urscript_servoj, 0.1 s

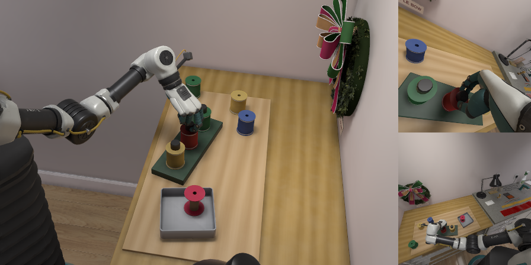R joints 45 -10 55 -45 -100 86, 585 -239 998, 0 0 -100, 5 -100 0, 21, tips 14 29 124, 24 65 125, 6 65 125, -10 43 56, -22 42 51. Torso joints 446. Base. Camera -198 -976 1945, 55 49 -67, 69 -73 3
servoj([0.7929, -0.1827, 0.9555, -0.7869, -1.7480, 1.5089])
rq_move(198)
set_thumb([0.014, 0.029, 0.124])
set_index([0.024, 0.065, 0.125])
set_middle([0.006, 0.065, 0.125])
set_ring([-0.010, 0.043, 0.056])
set_little([-0.022, 0.042, 0.051])
set_torso([0.446])
set_base([0.000, 0.000, 0.0000])

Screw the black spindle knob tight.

servoj([0.9565, -0.1676, 0.6580, -0.7026, -1.8677, 1.9059])
rq_move(233)
set_thumb([0.014, 0.030, 0.124])
set_index([0.024, 0.064, 0.125])
set_middle([0.006, 0.064, 0.125])
set_little([-0.021, 0.042, 0.051])
